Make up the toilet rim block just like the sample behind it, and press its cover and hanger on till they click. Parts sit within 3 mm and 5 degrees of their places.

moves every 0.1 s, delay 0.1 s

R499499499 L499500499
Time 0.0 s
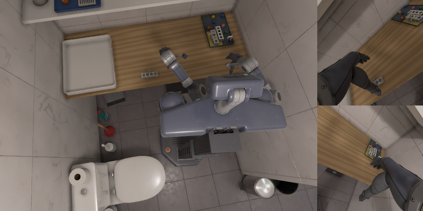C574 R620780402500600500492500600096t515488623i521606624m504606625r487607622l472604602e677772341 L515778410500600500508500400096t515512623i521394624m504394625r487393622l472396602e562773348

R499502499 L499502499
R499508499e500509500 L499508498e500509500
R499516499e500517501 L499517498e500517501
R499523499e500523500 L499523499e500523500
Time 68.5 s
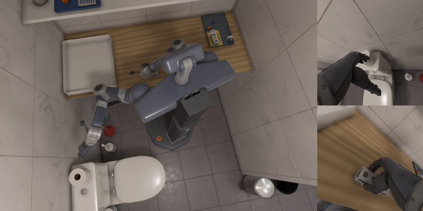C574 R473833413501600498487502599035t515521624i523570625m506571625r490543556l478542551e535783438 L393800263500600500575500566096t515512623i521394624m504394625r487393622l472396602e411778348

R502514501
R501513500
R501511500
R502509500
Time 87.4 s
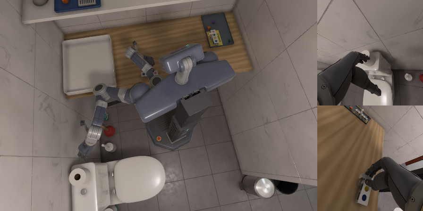C574 R481824425500600501600499508007t514534625i524555626m506557625r490543556l478542551e501767360 L393800263500600500575500566096t515512623i521394624m504394625r487393622l472396602e411778348

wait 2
R501500499
hold
Rt503511497i498493497m500496498
Rt501504499i499498499m500499499
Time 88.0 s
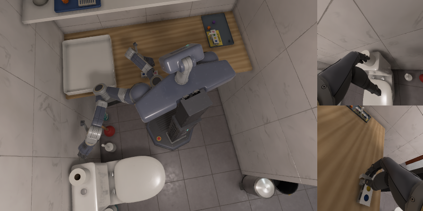C574 R481827425500600501600500508007t514534625i524555626m506557625r490543556l478542551e501768361 L393800263500600500575500566096t515512623i521394624m504394625r487393622l472396602e411778348

R502499500t500499500i500501500m500501500
Rt500498500i500502500m500502500
Rt500497500i500503500m500503500
Rt500496500i500504500m500504500
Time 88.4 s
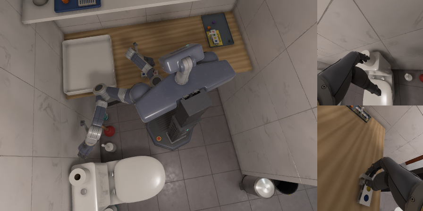C574 R481827425500600501600500508011t514532625i524557626m506558625r490543556l478542551e501768361 L393800263500600500575500566096t515512623i521394624m504394625r487393622l472396602e411778348

Rt500495500i500509500m500506500r500498504l501498503
Rt500498499i500507499m500505500l500499503
Rr500498507l501498505
Rt501501500r500500504l500499503
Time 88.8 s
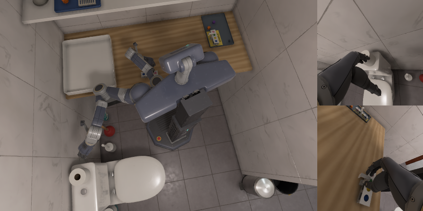C574 R481827425500600501600500508022t514527625i524564626m506564625r490542559l478541553e501768361 L393800263500600500575500566096t515512623i521394624m504394625r487393622l472396602e411778348

R501499499r500500504
R501496499r500500502l500500502
R502492499r500500502
R506489499499500501500r500500502e499492496
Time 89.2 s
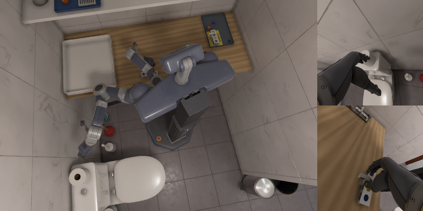C574 R481827425500600501600500508022t515528625i524566625m506565625r490541564l478539557e501768361 L393800263500600500575500566096t515512623i521394624m504394625r487393622l472396602e411778348

R509488498l501500502e499487493
R511492497r500499501e499488493
R510497496e500492494
R507499497499500500500
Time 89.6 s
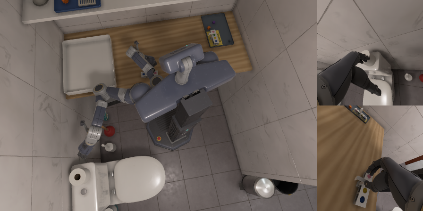C574 R483823424499600500600501508022t515528625i524566625m506565625r490541566l479539559e501764358 L393800263500600500575500566096t515512623i521394624m504394625r487393622l472396602e411778348

hold
hold
hold
hold
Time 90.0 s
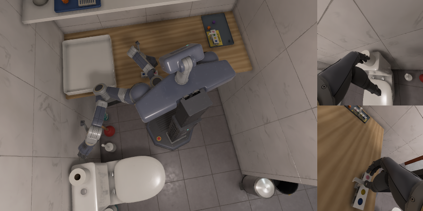C574 R485822424499600499600501508022t515528625i524566625m506565625r490540566l479539560e501763357 L393800263500600500575500566096t515512623i521394624m504394625r487393622l472396602e411778348

hold
R502500500
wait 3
R502502500
R502504500501500500500
R502505500
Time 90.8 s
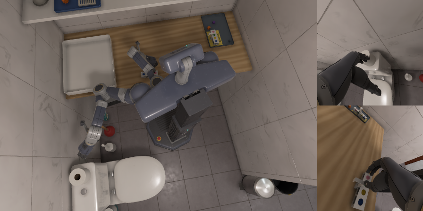C574 R485823424500600499600500508022t515528625i524566625m506565625r490540566l479539560e501763357 L393800263500600500575500566096t515512623i521394624m504394625r487393622l472396602e411778348

R502504500
R502504500
R501503499
R501503498
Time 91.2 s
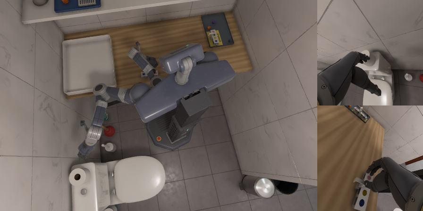C574 R485825424500600500600500508022t515529624i524566625m506565625r490540566l479539560e502764357 L393800263500600500575500566096t515512623i521394624m504394625r487393622l472396602e411778348

R501503497
R501503496
R501504496t499499500
R501507497t499498500
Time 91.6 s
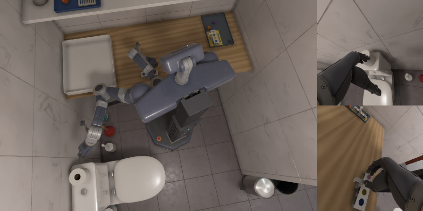C574 R485825423499600501600501508021t516529624i524566625m506565625r490540566l479539560e502764356 L393800263500600500575500566096t515512623i521394624m504394625r487393622l472396602e412778348

R502510498
R502514498
R502517498t498497501
R502517498t498496502
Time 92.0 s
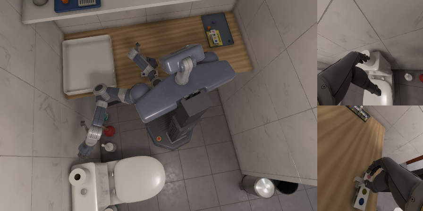C574 R485825423498600501600502508020t516531623i524566625m506565625r490540566l479539560e502765356 L393800263500600500575500566096t515512623i521394624m504394625r487393622l472396602e412778348

hold
R503513500t497494503
R503509500t496493503
R502505500
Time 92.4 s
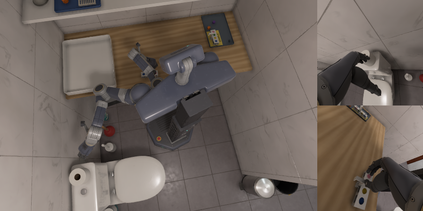C574 R485825423497600501600503508020t516531624i524566625m506565625r490540566l479539560e502765356 L393800263500600500575500566096t515512623i521394624m504394625r487393622l472396602e412778348

R502502499t496493502e498497503
R502497499
R501491499t498495501
R501483500t500498500
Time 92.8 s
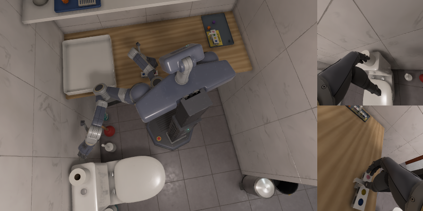C574 R485824423499600500600501508026t513525626i524566625m506565625r490540566l479539560e502764356 L393800264500600500575500566096t515512623i521394624m504394625r487393622l472396602e411778348

R502480499t502503499
R502487499
Rt502503499
hold
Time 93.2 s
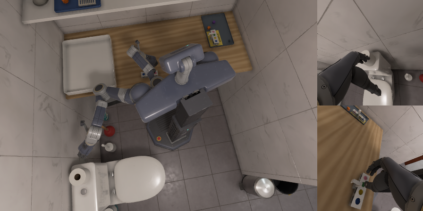C574 R485818423500600500600500508024t514527625i524566625m506565625r490540566l479539560e502761355 L393800263500600500575500566096t515512623i521394624m504394625r487393622l472396602e411778348

R501500500
hold
Re500505502
Re501512503
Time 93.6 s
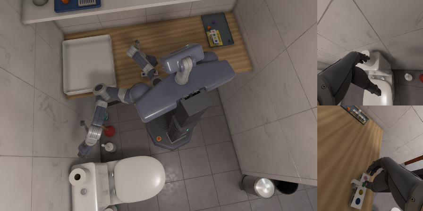C574 R485818423500600500600500508023t515528625i524566625m506565625r490540566l479539560e501761355 L393800263500600500575500566096t515512623i521394624m504394625r487393622l472396602e411778348

Rt500497500i500503500m500503500e502515503
R503496500t500489500i500511500m500512500
R506491500t500481500i500519500m500519500
R511484500t500476500i500524500m500524500e499491496
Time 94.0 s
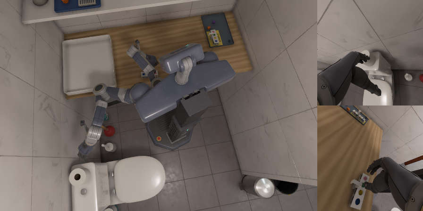C574 R486817423500600500600500508036t515521625i524573625m506573625r490540566l479539560e502766356 L393800263500600500575500566096t515512623i521394624m504394625r487393622l472396602e411778348

R517479500t500474499i500525500m500526500e500490493
R522478499t500478498i500519500m500522500e502496492
R526480498e504502491
R527482498i500505499e505508493
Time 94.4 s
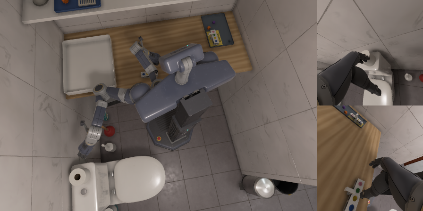C574 R493808423499600500600501508096t515491624i524603625m506603626r490540566l479539560e503763352 L393800263500600500575500566096t515512623i521394624m504394625r487393622l472396602e411778348

R527484498
R522488499
R516493499
R509496499
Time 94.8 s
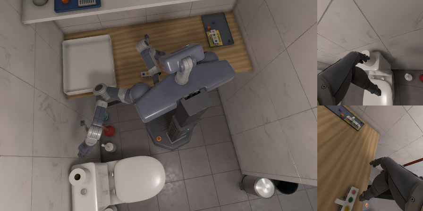C574 R503802422499600500600501508096t515488623i524606624m506606626r490540566l479539560e505765349 L393800263500600500575500566096t515512623i521394624m504394625r487393622l472396602e412778348

hold
hold
R502500500
R502500500
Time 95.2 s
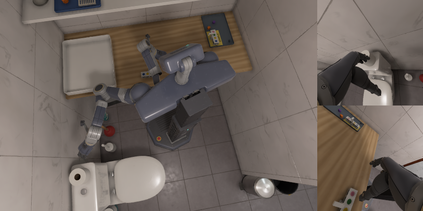C574 R504802422500600500600500508096t515488623i524606624m506606626r490540566l479539560e505765348 L393800263500600500575500566096t515512623i521394624m504394625r487393622l472396602e411778348

hold
hold
hold
hold
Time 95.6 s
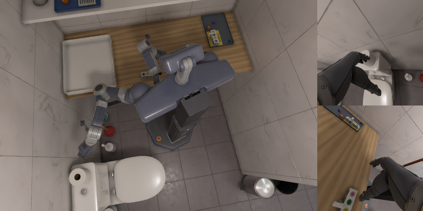C574 R504802422500600500600500508096t515488623i524606624m506606626r490540566l479539560e505765348 L393800263500600500575500566096t515512623i521394624m504394625r487393622l472396602e412778348

hold
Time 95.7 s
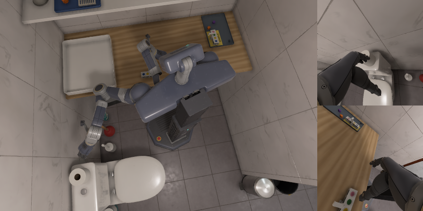C574 R504802422500600500600500508096t515488623i524606624m506606626r490540566l479539560e505765348 L393800263500600500575500566096t515512623i521394624m504394625r487393622l472396602e412778348

hold
hold
hold
hold
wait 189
done
